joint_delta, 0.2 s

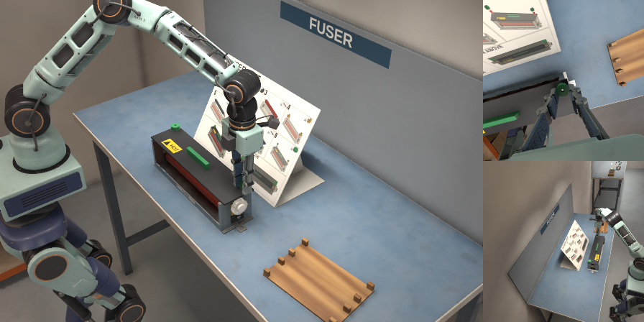R joints 18 43 -42 87 31 63 -66, 413 -390 130, -1 1 -100, -2 -100 -1, 26. Torso joints 387. Base. Camera -201 -1255 1013, 46 65 -61, 81 -59 -2

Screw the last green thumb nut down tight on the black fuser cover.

R467535430490561519742495 T501 B500500500
